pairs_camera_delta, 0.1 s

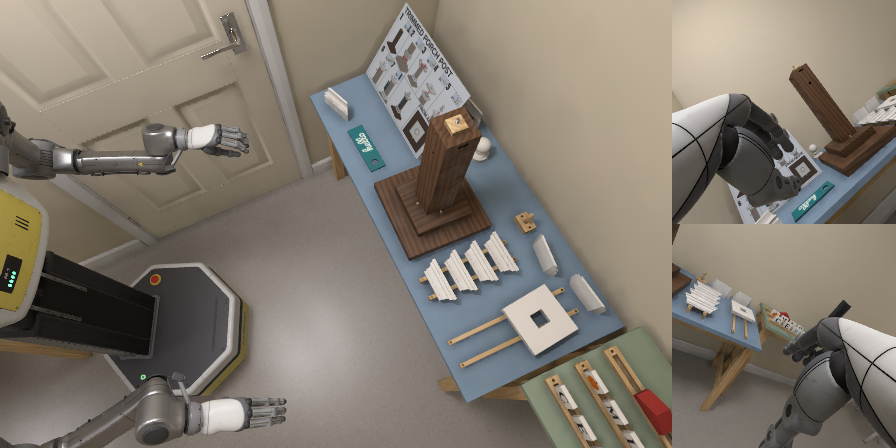R -181 430 1025, 45 31 84, 89 -19 -40, 104, tips 9 -10 133, 25 112 135, 7 113 135, -11 113 131. L -283 -215 1284, 76 21 62, -65 29 70, 29, tips 15 -28 134, 25 -73 135, 6 -74 135, -11 -74 131. Base. Camera 1997, -8 -36 -93

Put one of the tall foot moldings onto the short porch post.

R: position x=+1 y=+0 z=+0 rotation rx=+0.0 ry=-0.1 rz=+0.1 thumb thumb_x=+0 thumb_y=+0 thumb_z=+0 index index_x=+0 index_y=+0 index_z=+0 middle middle_x=+0 middle_y=+0 middle_z=+0 ring ring_x=+0 ring_y=+0 ring_z=+0 | L: position x=+1 y=+0 z=+0 rotation rx=+0.0 ry=-0.1 rz=+0.1 thumb thumb_x=+0 thumb_y=+0 thumb_z=+0 index index_x=+0 index_y=+0 index_z=+0 middle middle_x=+0 middle_y=+0 middle_z=+0 ring ring_x=+0 ring_y=+0 ring_z=+0 | base forward=+17 left=-2 turn_left=+0.5
